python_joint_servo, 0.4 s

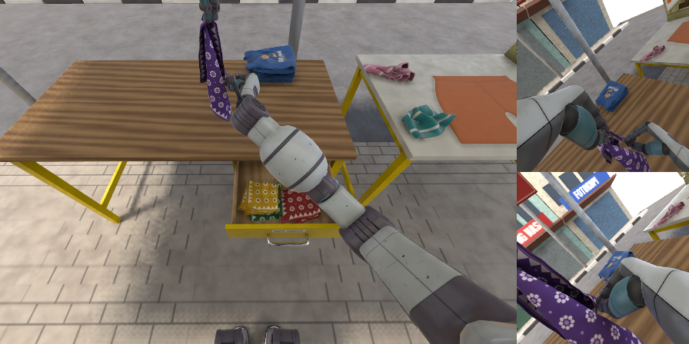R joints 59 12 -45 98 -19 -55 129, 869 103 989, 66 70 -28, 73 -69 -1, 0, tips 19 54 153, 29 63 155, 5 59 154. L joints 123 41 -82 90 78 -70 30, 849 126 1201, 0 0 -100, -93 37 0, 0, tips 18 -47 154, 28 -63 155, 6 -63 154. Torso joints 461. Base. Head 0 56. Camera 197 0 1407, 56 0 -83, 0 -100 0
right.servo_j([1.037, 0.209, -0.781, 1.710, -0.325, -0.956, 2.258])
right.gripper.move(0.000)
right.move_thumb(0.019, 0.054, 0.153)
right.move_index(0.029, 0.063, 0.155)
right.move_middle(0.005, 0.059, 0.154)
left.servo_j([2.146, 0.709, -1.438, 1.570, 1.365, -1.226, 0.521])
left.gripper.move(0.000)
left.move_thumb(0.018, -0.047, 0.154)
left.move_index(0.028, -0.063, 0.155)
left.move_middle(0.006, -0.063, 0.154)
torso.move(0.461)
base.move(0.000, 0.000, 0.000)
head.move(0.001, 0.976)

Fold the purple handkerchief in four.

right.move_thumb(0.025, 0.080, 0.141)
right.move_index(0.028, 0.043, 0.146)
right.move_middle(0.007, 0.051, 0.149)
left.move_thumb(0.025, -0.078, 0.141)
left.move_index(0.029, -0.042, 0.146)
left.move_middle(0.007, -0.055, 0.150)
head.move(0.001, 0.975)
